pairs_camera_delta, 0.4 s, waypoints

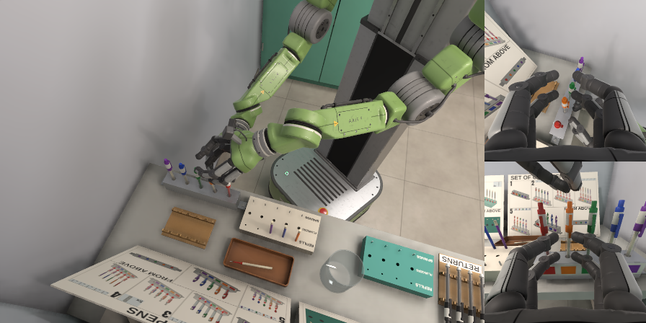R -62 38 851, -31 82 -48, -95 -26 18, 18, tips 18 -17 147, 18 17 146, -18 17 146, -18 -17 146. L -88 10 745, -84 30 46, -3 -85 52, 20, tips 18 18 146, 18 -18 146, -18 -18 146, -18 18 147. Base. Camera 833, -2 -51 -86

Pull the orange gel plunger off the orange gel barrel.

R: position x=-15 y=+21 z=-12 rotation rx=+0.1 ry=+0.1 rz=+0.1 grip=-1 thumb thumb_x=+0 thumb_y=+0 thumb_z=+0 index index_x=+0 index_y=+0 index_z=+0 middle middle_x=+0 middle_y=+0 middle_z=+0 ring ring_x=+0 ring_y=+0 ring_z=+0 | L: position x=-1 y=+1 z=+0 grip=+1 thumb thumb_x=+0 thumb_y=+0 thumb_z=+0 index index_x=+0 index_y=+1 index_z=+0 middle middle_x=+0 middle_y=+0 middle_z=+0 ring ring_x=+0 ring_y=+0 ring_z=+0 | base forward=+0 left=+0 turn_left=+0.0
